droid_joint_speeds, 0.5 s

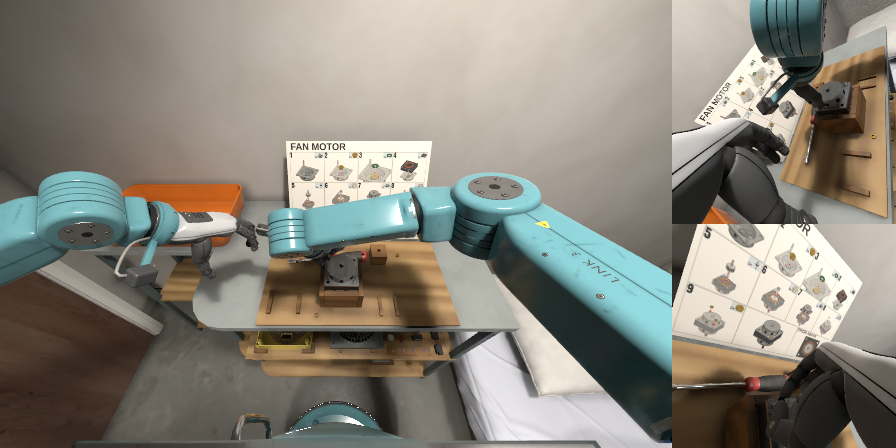R joints 87 -2 -101 90 53 -105 132, 460 16 113, 0 0 -100, 77 -64 0, 0, tips 17 35 106, 18 57 108, 7 44 67. L joints 58 69 -51 136 68 -66 23, 398 207 202, -1 0 -100, -77 64 0, 75, tips 15 -2 124, 24 -92 126, 6 -92 125. Torso joints 319. Base. Head 0 47. Camera 144 0 574, 68 0 -73, 0 -100 0

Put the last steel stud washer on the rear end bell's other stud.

[-0.02, 0.00, -0.01, -0.01, -0.02, 0.01, 0.00, 1.00, 0.000, 0.000, 0.000, 0.000, 0.000, 0.000, 0.000, 0.000, 0.000, 0.00, 0.00, 0.00, 0.00, 0.00, 0.00, 0.00, 0.22, 0.000, 0.000, 0.000, 0.000, 0.000, 0.000, 0.000, 0.000, 0.000, 0.000, 0.000, 0.000, 0.000, 0.00, 0.00]
